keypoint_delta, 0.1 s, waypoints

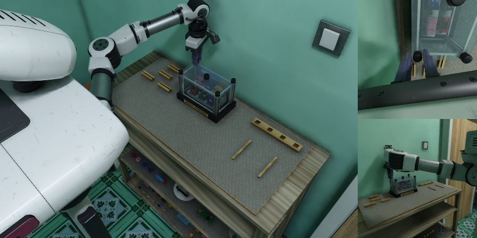R 45 789 1011, -1 100 1, -48 0 -88, 23. Base. Camera 946, -3 75 66, 100 4 0

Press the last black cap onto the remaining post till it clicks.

R500500500500500500500500500 B500500500
